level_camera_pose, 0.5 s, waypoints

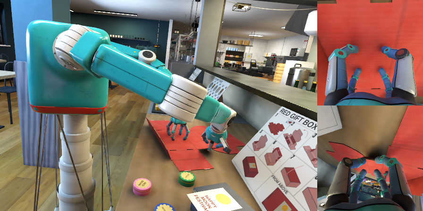R 272 360 783, 12 81 58, -88 -18 43, 30, tips 0 -22 123, 24 0 124, 0 22 123, -21 0 123. L 136 405 940, 0 100 0, 50 0 87, 70, tips 0 41 123, 42 0 123, 0 -42 123, -41 0 123. Base. Camera 1180, 3 26 97, 100 -10 0
R568590446512581558412482543030t500500500i500500500m500500500r500500500 L534601485500600500550500587070t500500500i500500500m500500500r500500500 B500500500

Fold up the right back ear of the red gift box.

R563587465519586547412493547030t500501500i496500499 L533606485501600501550499587054t500500501i502500502m500510500r500500501
